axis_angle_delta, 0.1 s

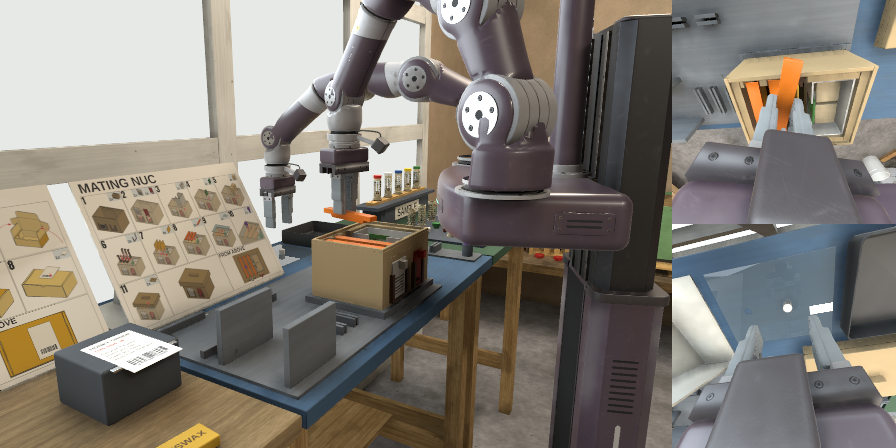R 577 -356 90, 0 0 -100, -34 -94 0, 60. L 343 -86 184, 0 0 -100, -59 -81 0, 19. Base. Camera 142 950 379, 20 -96 -21, -98 -21 -1

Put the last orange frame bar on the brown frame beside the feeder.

right position: 0.0 0.0 0.0
left position: -3.1 -0.7 0.1; rotation: -0.01 0.06 1.00 9.0; gripper: 0.0
